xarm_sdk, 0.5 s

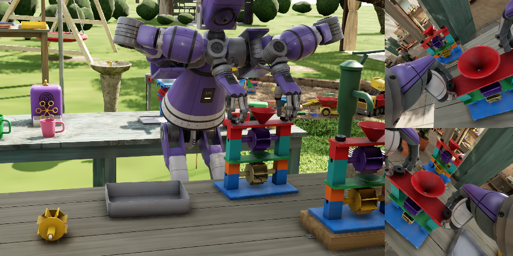R 523 -90 254, 0 0 -100, 97 23 0, 39, tips 15 20 124, 24 74 125, 7 73 125, -10 40 66. L 520 89 254, 0 0 -100, -99 -14 0, 38, tips 15 -20 124, 24 -73 125, 6 -73 125, -10 -40 66. Base. Camera 2098 -792 665, -91 32 -25, 32 95 4
right.set_servo_cartesian([523.4, -90.2, 254.1, 179.9, 0.1, 103.3])
right.set_gripper_position(341)
right.move_thumb(15.2, 19.9, 123.9)
right.move_index(23.7, 73.6, 125.0)
right.move_middle(6.6, 73.2, 125.1)
right.move_ring(-9.7, 40.1, 65.7)
left.set_servo_cartesian([520.3, 89.1, 254.0, 179.9, 0.0, -81.9])
left.set_gripper_position(337)
left.move_thumb(14.8, -19.9, 124.3)
left.move_index(23.9, -72.9, 125.5)
left.move_middle(6.3, -72.9, 125.5)
left.move_ring(-9.9, -40.1, 65.7)
base.move(0.0, 0.0, 0.0)

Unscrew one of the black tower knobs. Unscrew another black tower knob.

right.set_servo_cartesian([523.4, -89.3, 254.0, 179.9, -0.1, 66.4])
right.set_gripper_position(215)
right.move_thumb(15.3, 25.7, 123.9)
right.move_index(23.7, 65.8, 125.0)
right.move_middle(6.6, 63.4, 125.1)
right.move_ring(-9.7, 40.4, 65.4)
left.set_servo_cartesian([520.8, 89.6, 253.5, 180.3, -0.1, -126.8])
left.set_gripper_position(173)
left.move_thumb(14.9, -28.5, 124.3)
left.move_index(23.9, -61.6, 125.5)
left.move_middle(6.3, -62.9, 125.5)
left.move_ring(-9.9, -40.1, 65.8)
